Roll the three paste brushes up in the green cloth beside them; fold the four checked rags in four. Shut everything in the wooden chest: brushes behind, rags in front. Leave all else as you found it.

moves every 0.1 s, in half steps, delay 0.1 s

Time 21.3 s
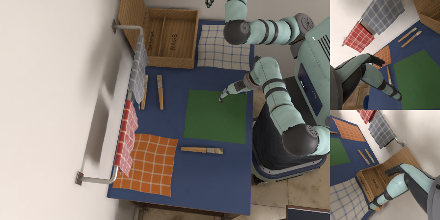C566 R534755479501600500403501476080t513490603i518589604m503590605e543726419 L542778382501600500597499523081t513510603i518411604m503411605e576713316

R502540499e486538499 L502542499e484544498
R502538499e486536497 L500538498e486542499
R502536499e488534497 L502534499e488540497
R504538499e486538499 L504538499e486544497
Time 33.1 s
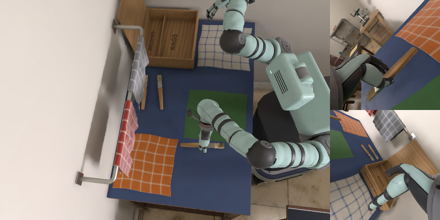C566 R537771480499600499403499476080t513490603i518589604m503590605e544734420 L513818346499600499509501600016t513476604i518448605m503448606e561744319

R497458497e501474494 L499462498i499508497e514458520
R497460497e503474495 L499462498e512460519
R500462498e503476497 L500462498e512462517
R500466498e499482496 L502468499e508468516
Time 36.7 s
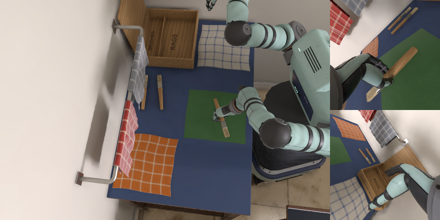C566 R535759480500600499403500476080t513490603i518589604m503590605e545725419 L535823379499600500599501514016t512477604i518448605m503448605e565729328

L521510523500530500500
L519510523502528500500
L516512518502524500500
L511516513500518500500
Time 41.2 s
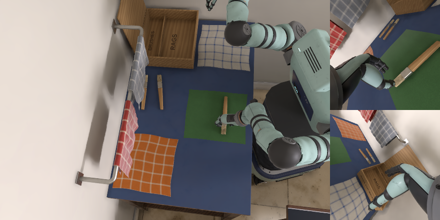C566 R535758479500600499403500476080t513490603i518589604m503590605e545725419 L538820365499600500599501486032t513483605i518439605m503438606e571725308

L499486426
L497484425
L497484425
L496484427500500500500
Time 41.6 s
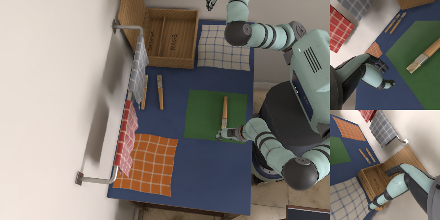C566 R535758479500600499403500476080t513490603i518589604m503590605e545725419 L537817348499600500599501486032t513483605i518439605m503438606e580724292

L498484428e549512429
L498486430e548530425
L498488438e545526439
L499490452e533514463
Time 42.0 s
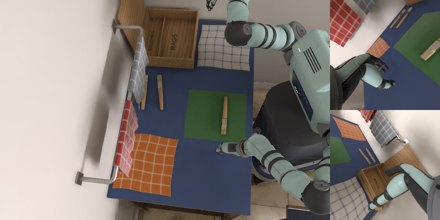C566 R536758479500600499403500476080t513490603i518589604m503590605e545725419 L537814332499600501599501486032t513483605i518439605m503438606e592728277

L499492471e520510478
L501494488
hold
hold
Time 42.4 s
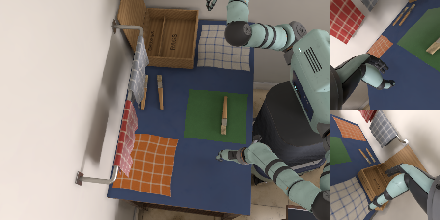C566 R536758479500600499403500476080t513490603i518589604m503590605e545725419 L536814329499600501599501486032t513483605i518439605m503438606e595729274

hold
hold
L502496500
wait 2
B501501500
B505508500
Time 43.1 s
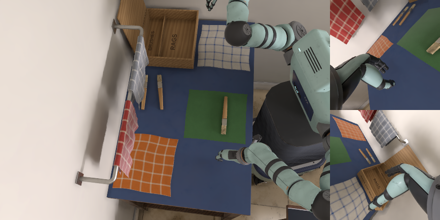C566 R535758479500600499403500476080t513490603i518589604m503590605e545725419 L536814329499600500599501486032t513483605i518439605m503438606e595729273

L500498500 B513521500
R500496490502500500500 B520531500
B522534500
B519529500
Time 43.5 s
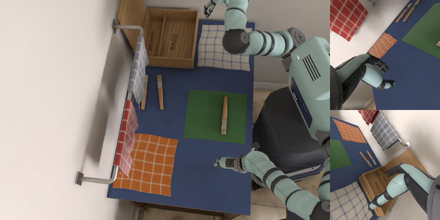C566 R531758465500600500403500476080t513490603i518589604m503590605e540725405 L531814315499600501599501486032t513483605i518439605m503438606e590729260

B511517500
hold
hold
hold
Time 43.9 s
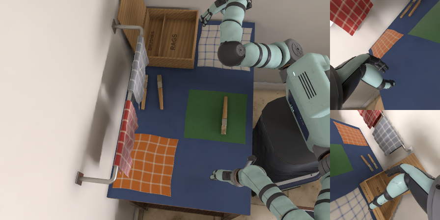C566 R530759463500600499403499477080t513490603i518589604m503590605e538724402 L530813312499600500599501486032t513483605i518439605m503438606e588729256

R497496493
hold
hold
hold
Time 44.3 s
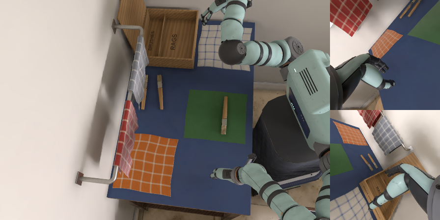C566 R529758460500600500403500476080t513490603i518589604m503590605e538725401 L530814310499600501599501486032t513483605i518439605m503438606e589729256

hold
hold
hold
R500498498 L500496498
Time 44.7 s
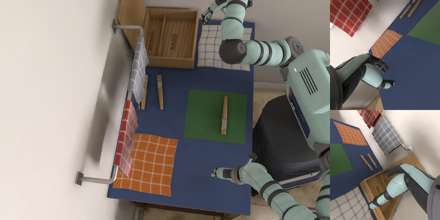C566 R529758461500600499403500477080t513490603i518589604m503590605e538725401 L530814311499600500599501486032t513483605i518439605m503438606e589729256

R500500498e494506499 L502488500e502508492
Re494504499 L504478501e505508487
Re494502499 L504472501500500502500e505498489
Re492502498 L504468501e504492493
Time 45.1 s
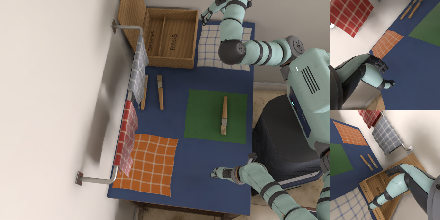C566 R529759461500600499403500477080t513490603i518589604m503590605e538724401 L530810311499600500599501486032t513483605i518439605m503438606e590729254

Re492504498 L504464501e505486495
Re492506498 L502462500e507482497
Re495504497 L500462500e507482497
Re497502497 L500460500e507482497
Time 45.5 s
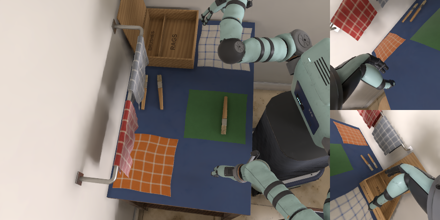C566 R529759461500600499403500477080t513490603i518589604m503590605e537723401 L530802311499600500599501486032t513483605i518439605m503438606e592725252

Re499504498 L502460500e507480497
R504498501e499506498 L502464500e504480499
Re500506498 L502468500e504484499
R502498500e500506498 L502474500e502492499
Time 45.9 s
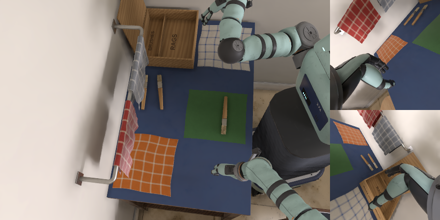C566 R529758461500600499403500476080t513490603i518589604m503590605e537723401 L530794311499600500599501486032t513483605i518439605m503438606e594720252

R502496500e500506498 L500480500e503498497
L500486500e500504498
L502492500500500498500e501510494
L502496500
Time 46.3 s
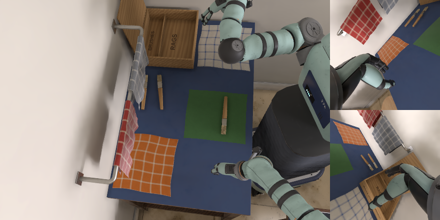C566 R529759461500600499403500477080t513490603i518589604m503590605e538723401 L530791311500600500599500486032t513483605i518439605m503438606e595721251

hold
hold
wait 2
R505498505502500499500
R509500512508502494500
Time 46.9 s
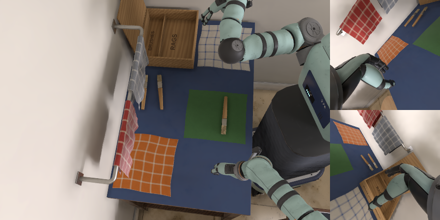C566 R529758461500600500403500477080t513490603i518589604m503590605e538723401 L530791311500600500599500486032t513483605i518439605m503438606e595721251

R514500520514504485500e494526499
R520500529521506478500e493536496
R526500539529508474500e491546502
R532496547536510467500e490560506
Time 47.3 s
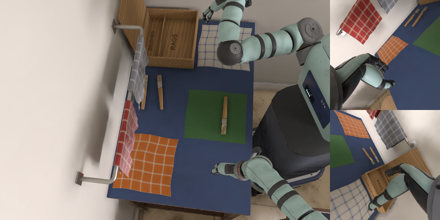C566 R533759467513598513403515481080t513490603i518589604m503590605e536730401 L530791311500600500599500486032t513483605i518439605m503438606e595721251

R537486554546512461500e491574504
R538474558555514457500e495584505
R536460558564516453500e499594506
R529442552573516451500e506604510
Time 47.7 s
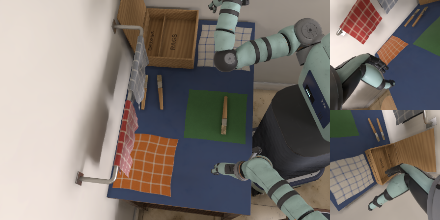C566 R542755480543579543412547503080t513490603i518589604m503590605e535747403 L530791311500600500599500486032t513483605i518439605m503438606e595721251

R515422541584514450500e514614511
R495406523596510450500e523622514
R468396497604502452500e535628516
R435394460611490454500e551630520
